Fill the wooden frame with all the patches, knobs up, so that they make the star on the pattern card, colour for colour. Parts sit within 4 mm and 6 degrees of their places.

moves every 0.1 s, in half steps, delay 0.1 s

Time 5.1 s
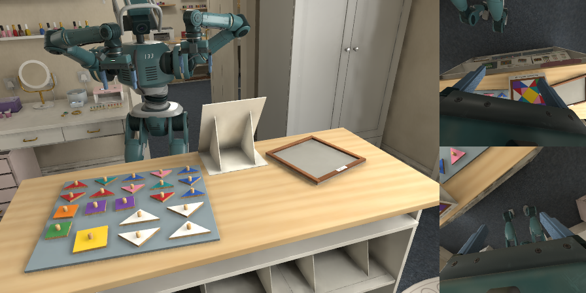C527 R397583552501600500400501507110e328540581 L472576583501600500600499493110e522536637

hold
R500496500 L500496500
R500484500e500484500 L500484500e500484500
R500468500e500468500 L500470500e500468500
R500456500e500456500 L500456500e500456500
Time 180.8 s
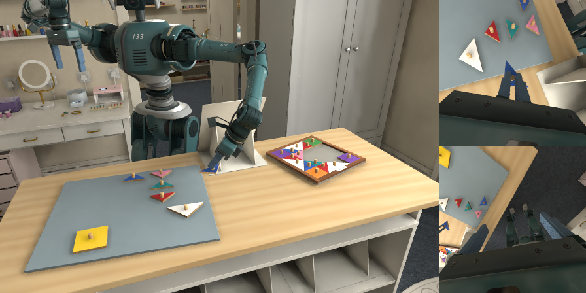C527 R371554512501600500414501550110e322512568 L491626467443581514523500597010e530551527

L570476480500462500500
L569478485500462500500
L569480490500460500500
L569482494500460500500
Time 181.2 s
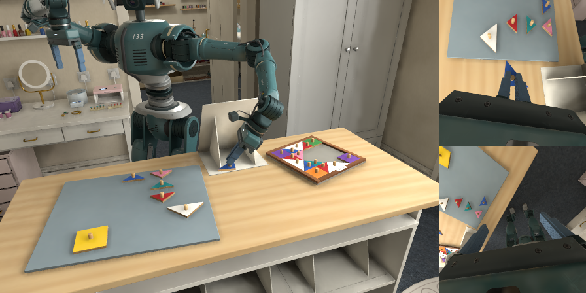C527 R371554512501600500414501550110e322512568 L505621463441581498496500600010e534551534

L569484499500460500500e516506548
L570488505502460499500
L570492509500460500500
L572494513499460498500
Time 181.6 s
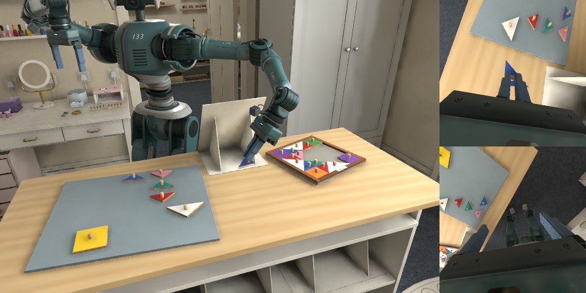C527 R371554512501600500414501550110e322512568 L519618463444581482467499594010e537551543

L571496516499460498500
L569500521500462500500
L568502524500462500500
L570506527500460500500
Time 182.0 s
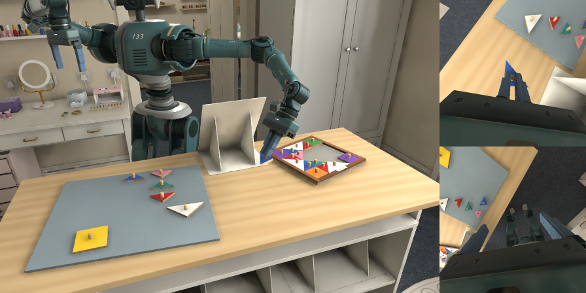C527 R371554512501600500414501550110e322512568 L534617467451581466442499582010e539551553

L569506530500460500500
L568508533500462500500e503504546
L569510534499462498500
L571514538499460498500
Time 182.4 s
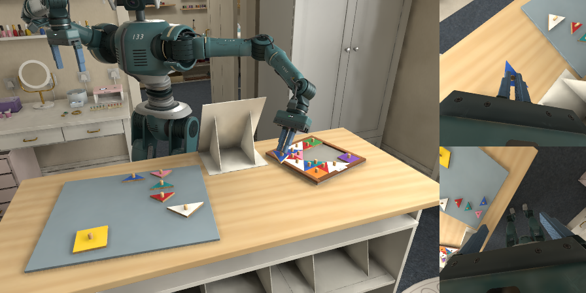C527 R371554512501600500414501550110e322512568 L547619472461581456424499565010e540550562

L572516540500460500500
L569516539500460500500
L570516541500460500500
L570518541500460500500
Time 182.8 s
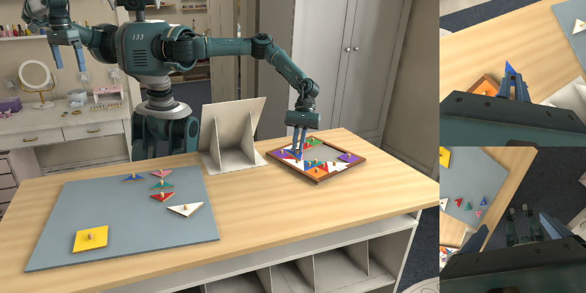C527 R371554512501600500414501550110e322512568 L563622481477581446407499537010e540550570

L572520544500460500500
L571520542500462500500
L571522542502462499500
L571522542500460500500
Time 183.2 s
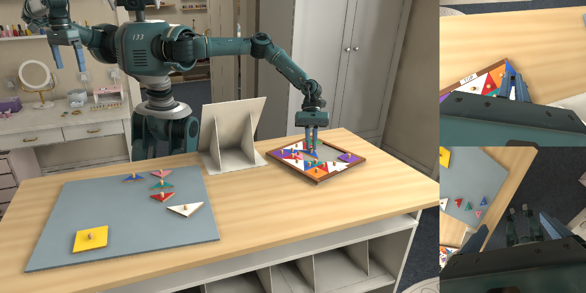C527 R371554512501600500414501550110e322512568 L578627490493581442400498510010e540550575

L572524544499460498500
L571524542499460498500
L573524541500460500500
L572524540500462500500
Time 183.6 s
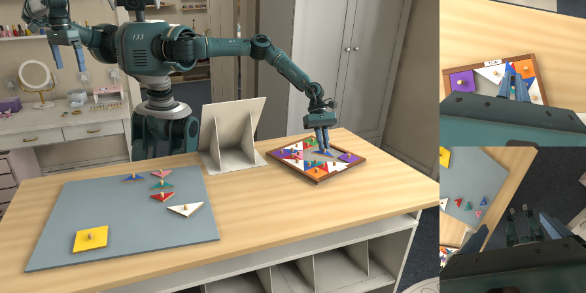C527 R371554512501600500414501550110e322512568 L593632499510581442402498480010e540552577

L572524540499462498500
L559520533499468498500
L544514525502476499500
L522508511502488499500
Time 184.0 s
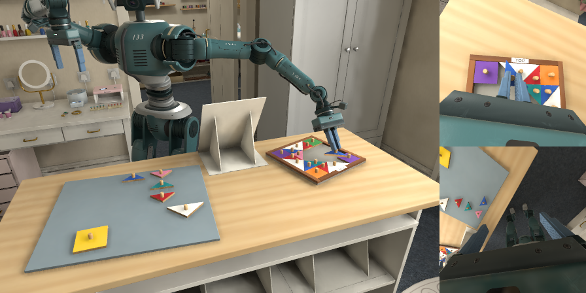C527 R371554512501600500414501550110e322512568 L605636505522581446409498459010e540556575

hold
hold
L501500502
hold
L500500500
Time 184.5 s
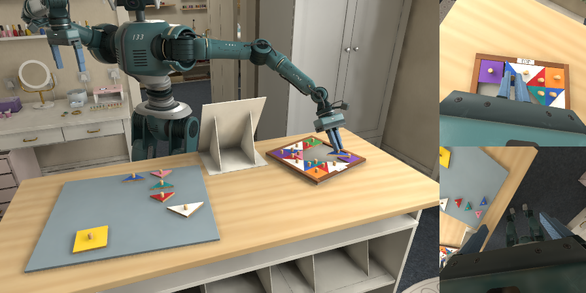C527 R371554512501600500414501550110e322512568 L608637507526581448411498454010e540556573

L500502500
L501518502500496500500
L499534503500494500500
L500536500
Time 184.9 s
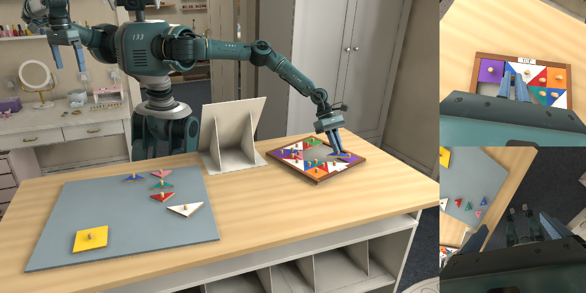C527 R371554512501600500414501550110e322512568 L608640507526581448412498453010e540557573

L500528500
L505518497
L509510495
L507504496
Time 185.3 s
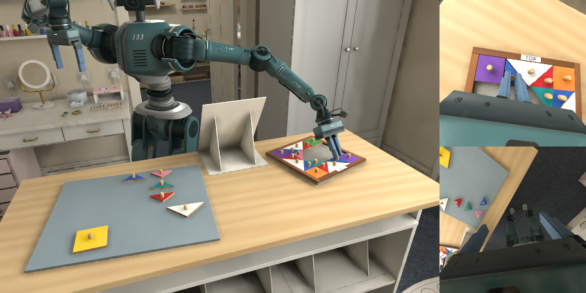C527 R371554512501600500414501550110e322512568 L609645507527581448412498452010e539562571

L504504498501498502513
hold
L500500500500500500500
hold
